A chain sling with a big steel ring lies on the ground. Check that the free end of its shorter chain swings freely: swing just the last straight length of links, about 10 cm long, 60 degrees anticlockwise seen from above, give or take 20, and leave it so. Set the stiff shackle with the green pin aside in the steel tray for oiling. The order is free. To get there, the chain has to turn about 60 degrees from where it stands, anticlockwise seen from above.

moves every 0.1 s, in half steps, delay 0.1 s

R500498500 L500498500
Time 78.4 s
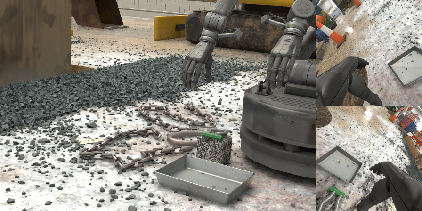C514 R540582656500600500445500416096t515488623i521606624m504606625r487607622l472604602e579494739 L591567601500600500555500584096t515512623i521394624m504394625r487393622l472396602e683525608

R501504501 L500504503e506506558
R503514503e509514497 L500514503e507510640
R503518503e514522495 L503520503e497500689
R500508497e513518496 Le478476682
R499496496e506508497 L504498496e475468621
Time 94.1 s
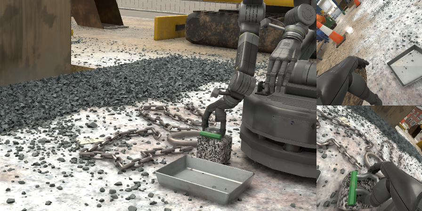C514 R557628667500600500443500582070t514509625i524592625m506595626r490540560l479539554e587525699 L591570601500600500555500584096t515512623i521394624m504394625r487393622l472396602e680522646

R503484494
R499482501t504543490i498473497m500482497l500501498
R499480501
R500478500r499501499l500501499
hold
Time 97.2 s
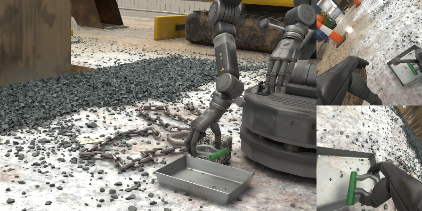C514 R545631620514599503408514463069t515507625i524590625m506592625r490543556l478542550e560526686 L591570601500600500555500584096t515512623i521394624m504394625r487393622l472396602e680522646

R493506476499480499500
hold
R500494500
hold
hold
R499512499t502542491m501482498
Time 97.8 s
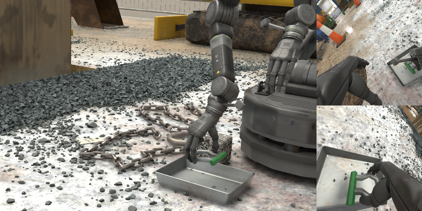C514 R543633616514599504413514452069t515507625i524590625m506592625r490543556l478542550e557526681 L591570601500600500555500584096t515512623i521394624m504394625r487393622l472396602e680522646

R499532499
R500544497
R501544499
R500538500
R500532500
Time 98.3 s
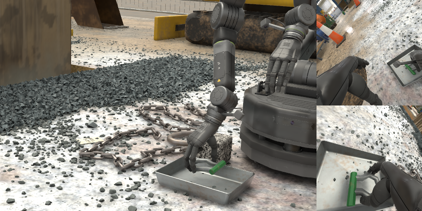C514 R543642616514599504413514453069t513507625i524590625m507592625r490543556l478542550e562527672 L591570601500600500555500584096t515512623i521394624m504394625r487393622l472396602e680522646

R500522500t505542491i497473498
R501518499t504532495i497480499m500486499
Rt501511500i499493500m500495500
Rt499499500i501500500m500501500
Rt499499500i501501500
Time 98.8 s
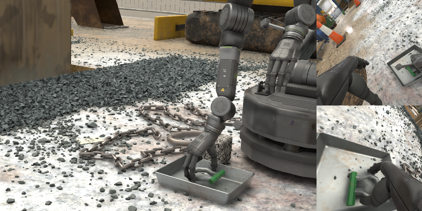C514 R544649616514599504413514452070t514506625i524590625m507592625r490543556l478542550e567527657 L591570601500600500555500584096t515512623i521394624m504394625r487393622l472396602e680522646

Rt499500500i500502500m500502500
Rt500496500i500504500m500504500r500500501l500500501
Rt501490499i499508500m500509500r500497503l501497503
Rt501490500m500510500r500498506l500499504
Rt501493500i499505500m499509500r500500505l501498504
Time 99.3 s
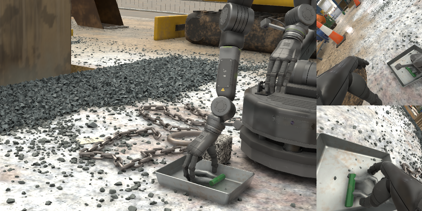C514 R543649616514599504413514453080t513501624i525595625m507597626r490542557l478541552e566527658 L591570601500600500555500584096t515512623i521394624m504394625r487393622l472396602e680522646

Rt501498500i499500500m499507499r500500503l500499505
Rt501501500i500498500r500500502
Rm499504499r500500502l500501503
Rr500500502l501500502
Rm500502500r500500502
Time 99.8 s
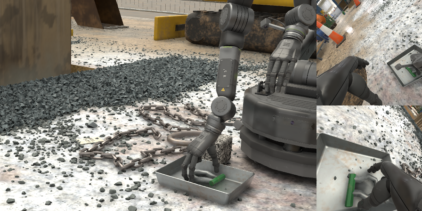C514 R544649616514599504413514453091t515495624i524598625m506606625r490541564l478539558e567527658 L591570601500600500555500584096t515512623i521394624m504394625r487393622l472396602e680522646

Rm500501501
Rr500499501
R500490500m500500501r500499501
R500474500
R500460500m500498500
R499446501499500499500m500496500
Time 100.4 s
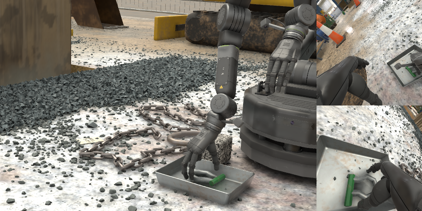C514 R543646616514599504413514453091t515496624i524598625m506606626r490540566l479539559e565528664 L591570601500600500555500584096t515512623i521394624m504394625r487393622l472396602e680522646

R499428504497504497500m500495500
R497418511496510496500t500494499i500503501m500502500
R498420518494522491500t500492499i500505500e472482583
R495434527492530489500i500507499
R494448528490534487500
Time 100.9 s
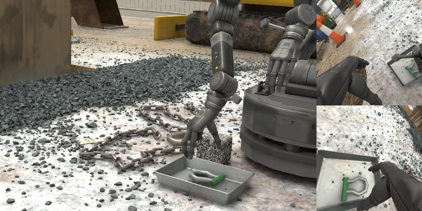C514 R543628619518598500409517462096t515489623i524602626m506606626r490540566l479539559e559525687 L591570601500600500555500584096t515512623i521394624m504394625r487393622l472396602e680522646

R492458530488536487500
R492464530488536487500
R492466532490534487500
R494468531490534487500
R494472531490534487500e504484538
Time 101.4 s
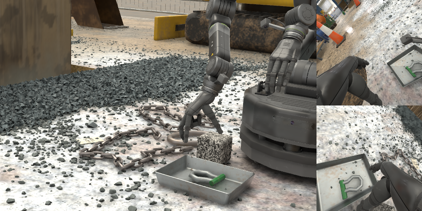C514 R541618626527595483404526489096t515488623i524606624m506606626r490540566l479539559e559522701 L591570601500600500555500584096t515512623i521394624m504394625r487393622l472396602e680522646

R495476530490534487500e504486535
R495478530490534487500e508486534
R495480532490534487500e514486534
R494482531489534488500e515486530
R497486531489534488500e516488529
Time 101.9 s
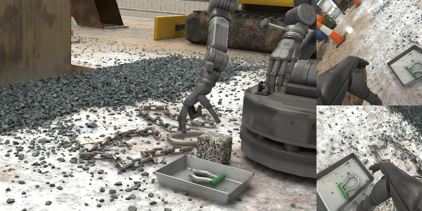C514 R540612633530589466408537515096t515488623i524606624m506606626r490540566l479539559e561518710 L591569601500600500555500584096t515512623i521394624m504394625r487393622l472396602e680522646

R497490531490534487500
R497490531490534487500
R495492530490534487500
R497494531490534487500
R497496531490534487500
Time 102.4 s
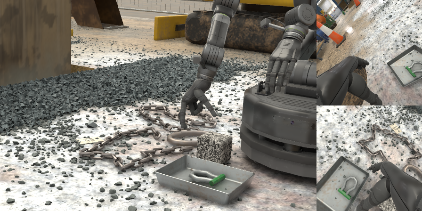C514 R539610640527582450421549538096t515488623i524606624m506606626r490540566l479539559e565515717 L591570601500600500555500584096t515512623i521394624m504394625r487393622l472396602e680522646

R497496531490534487500
R498498530490534487500e517492517
R498500530489536488500e518492516
R498500530489534488500
R497500531490534487500
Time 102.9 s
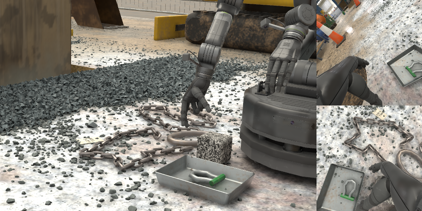C514 R538610648518574435442561554096t515488623i524606624m506606626r490540566l479539559e570513722 L591570601500600500555500584096t515512623i521394624m504394625r487393622l472396602e680522646

R498500527493528490500
R498500513496516496500
R500498503499506499500
R500498500
hold
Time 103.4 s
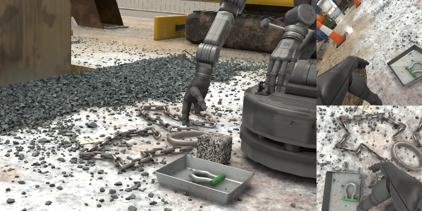C514 R537610652511570429456567560096t515488623i524606624m506606626r490540566l479539559e574511724 L591570601500600500555500584096t515512623i521394624m504394625r487393622l472396602e680522646

hold
Rt502501501i500501500
Rt527518503i500510496m500506499r500499503l500500501
Rt554548493i501523487m500517496r499505528l500498509
Rt556576473i502529480m499533488r495541553l494515536
Rt525587455i502526479m499537481r491593535l483556541
Rt490570459i502514486m499524485r489595503l480578517
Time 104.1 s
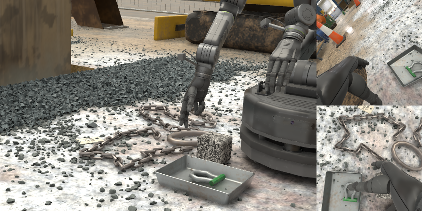C514 R537610652511570430455567560080t569532616i525628612m506625621r489546598l480538574e574511724 L591570601500600500555500584096t515512623i521394624m504394625r487393622l472396602e680522646

Rt479540476i501506493m499510491r499558482l483565491
Rt488516489i500503497m499506494l495529485
Rt491507496i500502498r503508492l501511490
R501508499t494503500l503504495
R503530497499500499500t495502500
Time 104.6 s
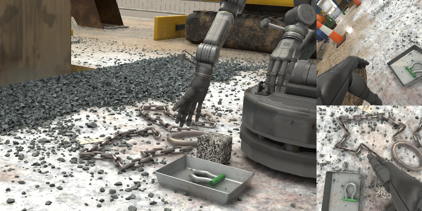C514 R537610652511570430455567560031t560602574i527644597m504653602r483641602l459618591e574511724 L591570601500600500555500584096t515512623i521394624m504394625r487393622l472396602e680522646

R506552494m500500499
R504564493499500499500l499503496
R504566493500500497500m500500499
R501560496500500497500m501500500e481524457
R499550499m500500501e479520461
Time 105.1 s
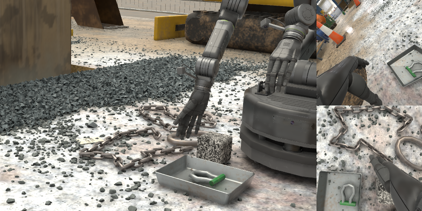C514 R538623650513569429456568559029t555604574i527643597m504654601r483645598l461620588e573517716 L591570601500600500555500584096t515512623i521394624m504394625r487393622l472396602e680522646

R499544501501500499500
R499536504
R496520513503502500500
R499508528506496500500m500500499
R523504550511484497500
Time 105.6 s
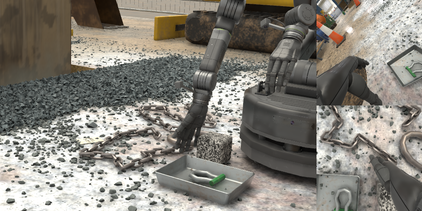C514 R537634651513569429458569559029t555604574i527643597m504654602r483645598l461621588e569521708 L591570601500600500555500584096t515512623i521394624m504394625r487393622l472396602e680522646

R537506564517472497500m500500499
R526506564518466499500
R507506560517464500500
R493506556517464500500
R491508551516464502500
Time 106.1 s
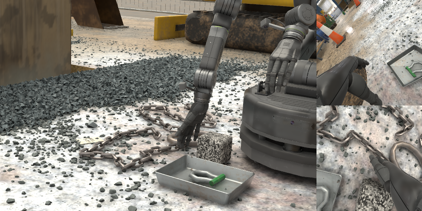C514 R543637666529577443445562556029t555604574i527643597m504653602r483645598l461621588e565517713 L591570601500600500555500584096t515512623i521394624m504394625r487393622l472396602e680522646

R489506541513470502500
R491504531510478502500
R491502525508482500500e473492498
R490502524508482500500e473492495
R487502527508480500500m500499501
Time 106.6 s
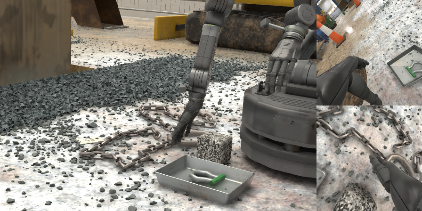C514 R540639677541583462431555547029t555604574i527643597m504653602r483645598l461621588e556515713 L591570601500600500555500584096t515512623i521394624m504394625r487393622l472396602e680522646

R488502525508480500500m500500501r499500500
R487502527508480500500m500499501
R488502525507482502500m500501499
R484500527507482502500r498501499
R483500525508480500500
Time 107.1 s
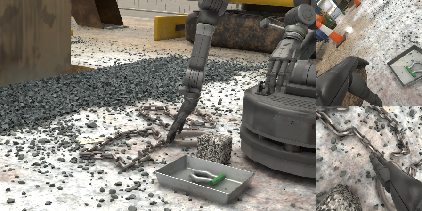C514 R538640684545585474424552539028t555604574i527643597m504651605r483645598l460621588e553514712 L591570601500600500555500584096t515512623i521394624m504394625r487393622l472396602e680522646

R483500522508480500500m500503497r499500500
R484502524510480502500m500503497r500499501
R480502522508480503500m500503497
R480500522507480502500m500503497r501500500
R478500521508480500500m501503496
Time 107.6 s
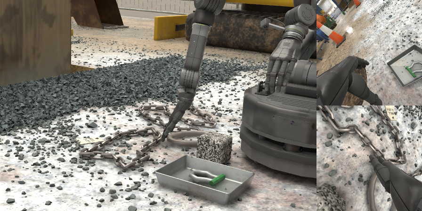C514 R533641691548587489418549529029t555604574i527643597m504653603r482645598l460621588e549513710 L591570601500600500555500584096t515512623i521394624m504394625r487393622l472396602e680522646

R478500521508480500500l500499501
R478500521510480502500l500502497
R476500521508480503500m499504495
R471500522508480500500
R471500522507482499500m499508490r500508492
